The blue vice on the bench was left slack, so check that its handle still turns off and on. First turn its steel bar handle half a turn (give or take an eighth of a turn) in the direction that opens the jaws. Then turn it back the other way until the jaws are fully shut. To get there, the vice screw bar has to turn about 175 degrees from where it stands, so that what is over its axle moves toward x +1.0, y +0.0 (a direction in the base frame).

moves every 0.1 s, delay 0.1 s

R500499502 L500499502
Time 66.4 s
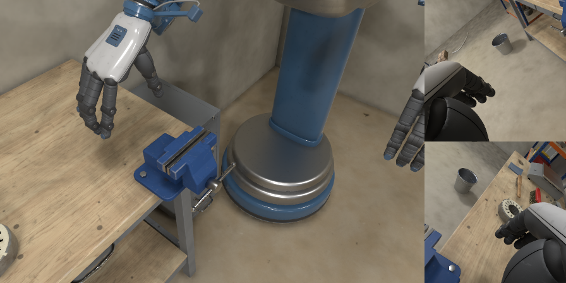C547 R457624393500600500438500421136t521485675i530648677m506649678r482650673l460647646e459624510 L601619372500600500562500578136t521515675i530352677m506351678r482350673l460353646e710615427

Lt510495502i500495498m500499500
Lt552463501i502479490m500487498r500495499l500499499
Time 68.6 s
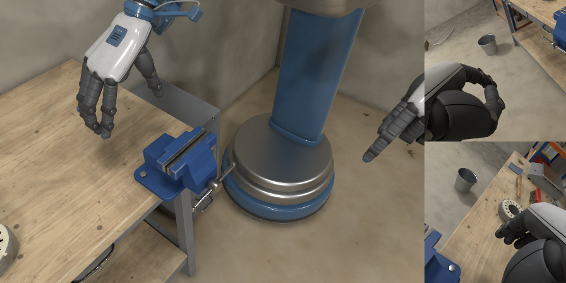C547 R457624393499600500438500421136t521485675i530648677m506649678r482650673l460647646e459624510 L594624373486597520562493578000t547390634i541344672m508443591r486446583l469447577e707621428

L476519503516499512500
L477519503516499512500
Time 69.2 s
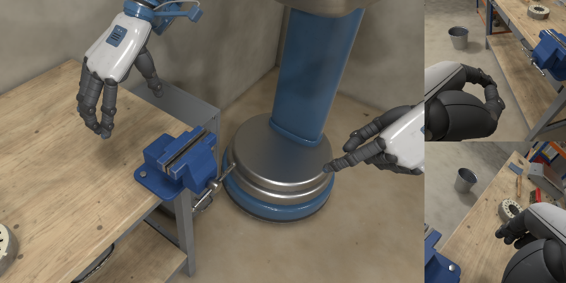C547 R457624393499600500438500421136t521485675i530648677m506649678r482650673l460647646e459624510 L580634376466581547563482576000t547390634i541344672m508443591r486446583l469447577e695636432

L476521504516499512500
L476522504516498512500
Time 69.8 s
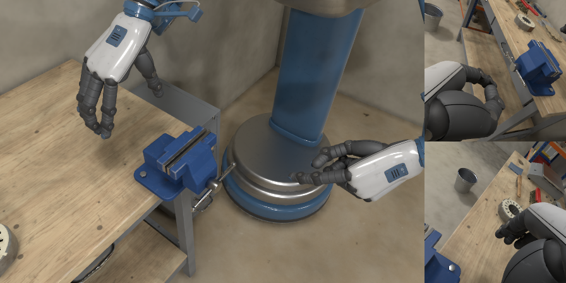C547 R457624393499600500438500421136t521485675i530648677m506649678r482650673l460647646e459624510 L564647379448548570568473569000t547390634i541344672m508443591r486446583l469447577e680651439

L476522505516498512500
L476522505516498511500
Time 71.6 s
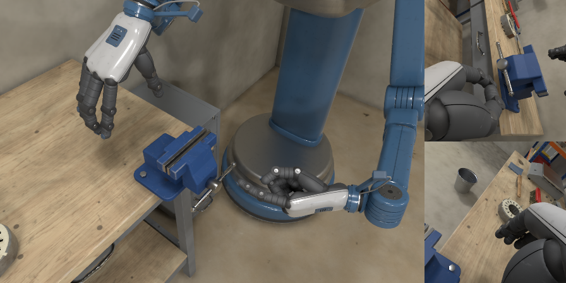C547 R457624393500600500438500421136t521485675i530648677m506649678r482650673l460647646e460624510 L537661386439491579577467555000t547390634i541344672m508443591r486446583l469447577e651668453

L480496517
L489489514
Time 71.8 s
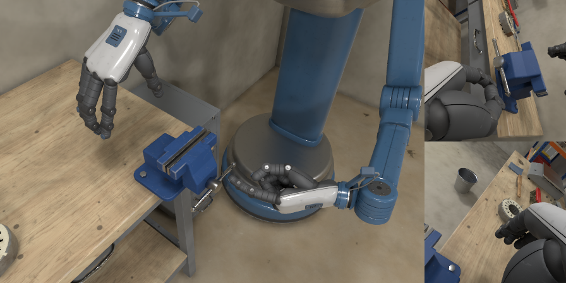C547 R457624393500600500438500421136t521485675i530648677m506649678r482650673l460647646e460624510 L532661389439491579577467555000t547390634i541344672m508443591r486446583l469447577e649669454

L497482509
L501475503
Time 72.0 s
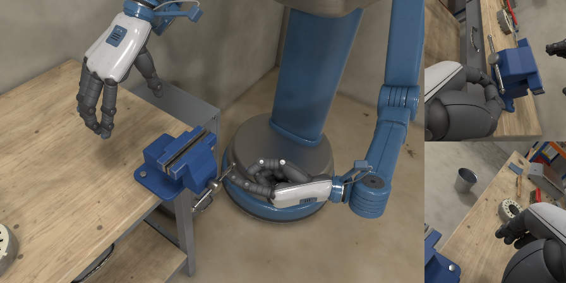C547 R457624393500600500438500421136t521485675i530648677m506649678r482650673l460647646e460624510 L530659391439491579577467555000t547390634i541344672m508443591r486446583l469447577e648669455

L500471499
L495466493i503503501
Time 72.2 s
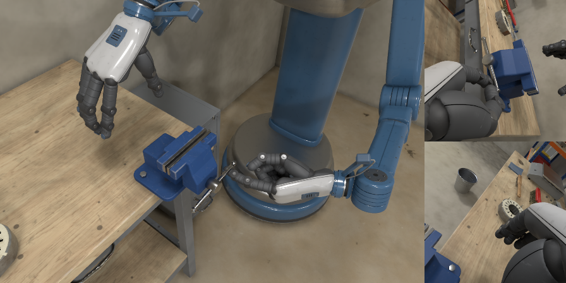C547 R457624393500600500438500421136t521485675i530648677m506649678r482650673l460647646e460624510 L530655391439491579576466555000t547390634i537342671m508443591r486446583l469447577e649669455

L491467488
L486471483i505503501
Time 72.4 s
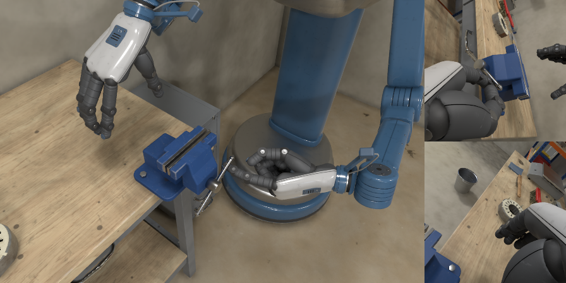C547 R457624393500600500438500421136t521485675i530648677m506649678r482650673l460647646e460624510 L529649390439491579576466555000t547390634i537343672m508443591r486446583l469447577e649668453

L483478479i506501500
L479487475i506499500e471490474
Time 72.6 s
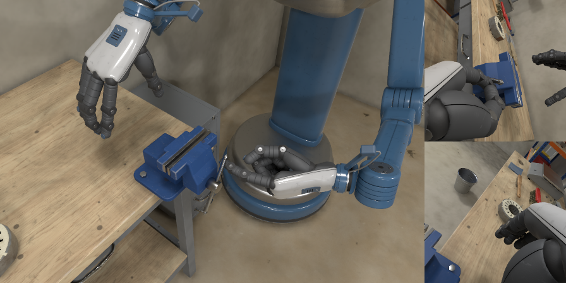C547 R457624393499600500438500421136t521485675i530648677m506649678r482650673l460647646e460624510 L526643386439491579576466555000t547390634i538347673m508443591r486446583l469447577e647667448

L478495474499500501500i505497499e469489475
L478504474i504495498
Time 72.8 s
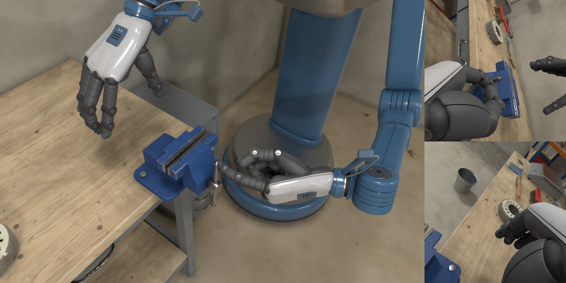C547 R457624393499600500438500421136t521485675i530648677m506649678r482650673l460647646e460624510 L523641380439491579577466555000t547390634i541350674m508443591r486446583l469447577e643665443

L480512476
L482521479i502492497
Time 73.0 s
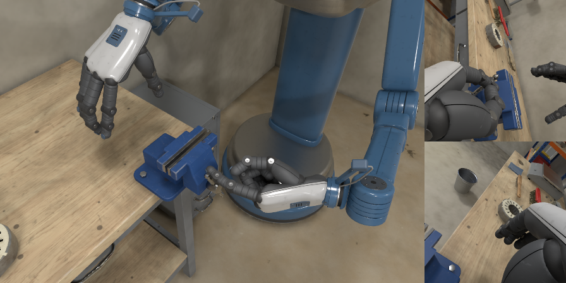C547 R457624393499600500438500421136t521485675i530648677m506649678r482650673l460647646e460623510 L518642375440491579577467554000t547390634i543351675m508443591r486446583l469447577e637662439

L486524484i501490497
L491524491i500489496
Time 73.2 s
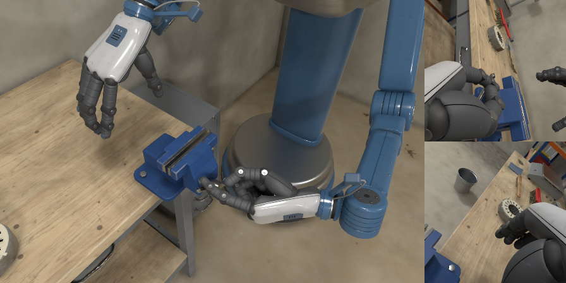C547 R457624393499600500438500421136t521485675i530648677m506649678r482650673l460647646e460624510 L515647371440490579577468555000t547390634i544350674m508443591r486446583l469447577e633661436

L495520496i499490496
L498511500i498493497
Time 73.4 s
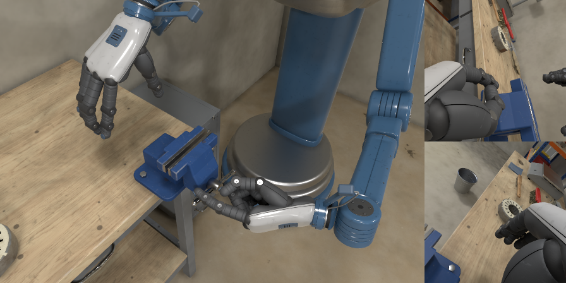C547 R457624393499600500438500421136t521485675i530648677m506649678r482650673l460647646e460624510 L514651369440490579577468555000t547390634i545344672m508443591r486446583l469447577e630660434

Li497495498
Li496498499
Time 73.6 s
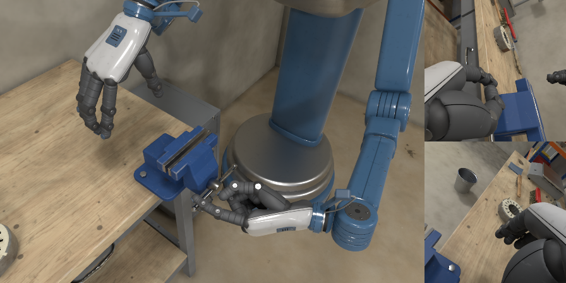C547 R457624393500600500438500421136t521485675i530648677m506649678r482650673l460647646e460624510 L513653369440490579577468555000t547390634i544339670m508443591r486446583l469447577e629660435

Li497500500
Li497502501
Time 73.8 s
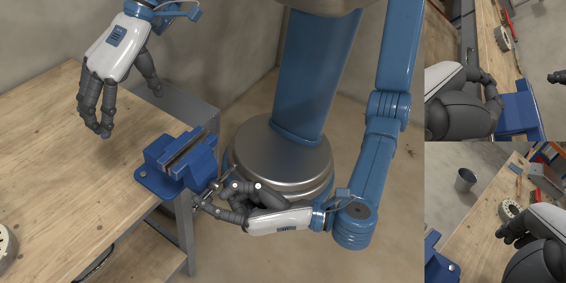C547 R457624393500600500438500421136t521485675i530648677m506649678r482650673l460647646e460624510 L513653369439491579577468555000t547390634i542339670m508443591r486446583l469447577e629660435

L502492503
L504482506i497503501
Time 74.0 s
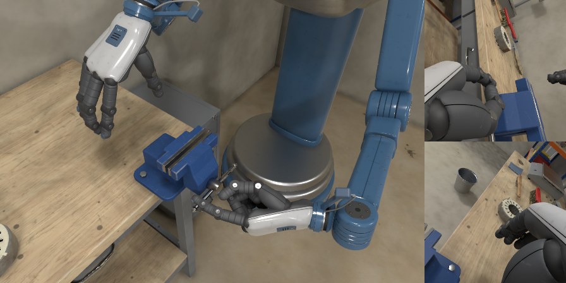C547 R457624393500600500438500421136t521485675i530648677m506649678r482650673l460647646e460624510 L513653369439491579577468555000t547390634i542339670m508443591r486446583l469447577e629660435

L510472513i499503501
R500498502 L516468521i501503501
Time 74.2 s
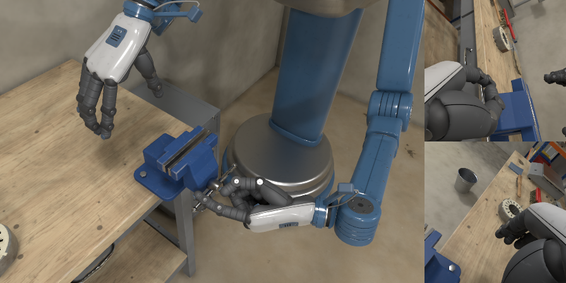C547 R457625393500600501438500421136t521485675i530648677m506649678r482650673l460647646e460624510 L514649370439491579576467555000t547390634i539342671m508443591r486446583l469447577e630660435

L522474529
L526485534
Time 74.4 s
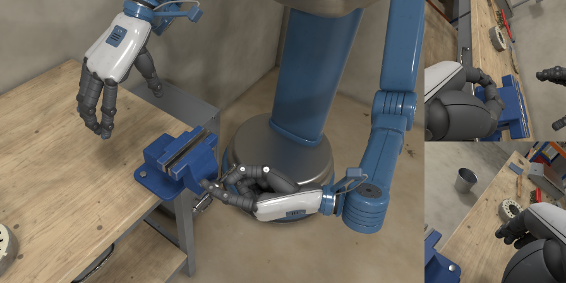C547 R457624393500600500438500421136t521485675i530648677m506649678r482650673l460647646e460624510 L518643374439492579576467556000t547390634i540343672m508443591r486446583l469447577e635662437

L527501536
L526513534
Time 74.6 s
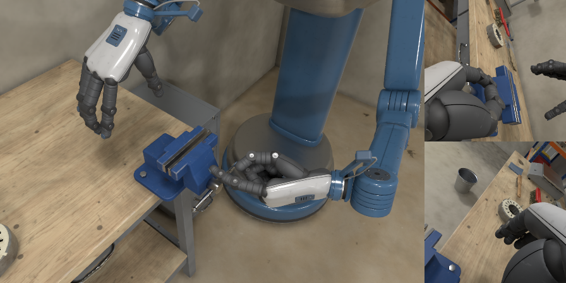C547 R457624393500600500438500421136t521485675i530648677m506649678r482650673l460647646e460623510 L523641381438492578576467556000t547390634i541344672m508443591r486446583l469447577e641664442

L521523528
L515529520
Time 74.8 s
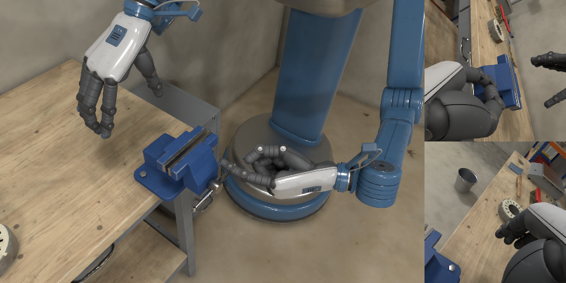C547 R457624393500600500438500421136t521485675i530648677m506649678r482650673l460647646e460623510 L528644387438492578576467556000t547390634i541344672m508443591r486446583l469447577e646666448

L507532511
L502533506
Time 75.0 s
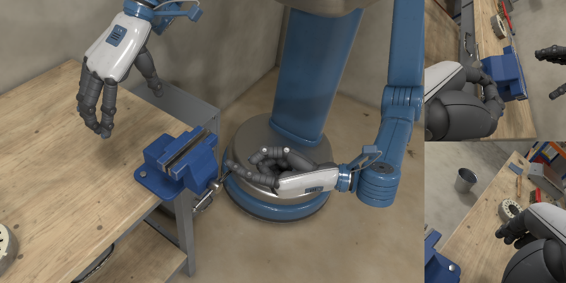C547 R457624393500600500438500421136t521485675i530648677m506649678r482650673l460647646e460623510 L531651391439491578576467556000t547390634i541344672m508443591r486446583l469447577e649668453

L498533500
L493536495
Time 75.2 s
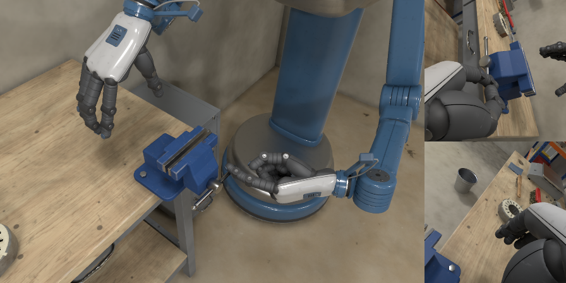C547 R457624393500600500438500421136t521485675i530648677m506649678r482650673l460647646e460623510 L531656391439491579577468556000t547390634i544345672m508443591r486446583l469447577e649669455

L487533488i496498500
L482528481i495497500
